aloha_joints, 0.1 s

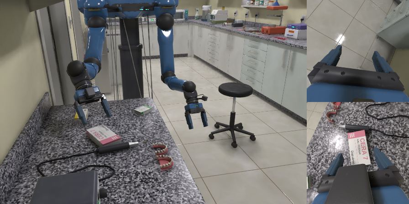R joints 8 53 55 23 -73 -34, 833 -234 960, 60 30 -74, 45 -89 0, 94. L joints 8 3 99 0 -67 -166, 577 284 734, 57 8 -82, 33 -93 14, 94. Torso joints 586. Camera 1763 -172 1385, -91 16 -37, 18 98 -3
[0.135, 0.050, 1.725, -0.002, -1.165, -2.889, 1.00, 0.138, 0.930, 0.959, 0.408, -1.277, -0.602, 1.00, 0.586]

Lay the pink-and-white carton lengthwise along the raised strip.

[0.135, 0.051, 1.724, -0.002, -1.164, -2.889, 1.00, 0.133, 0.940, 0.905, 0.411, -1.236, -0.616, 1.00, 0.586]
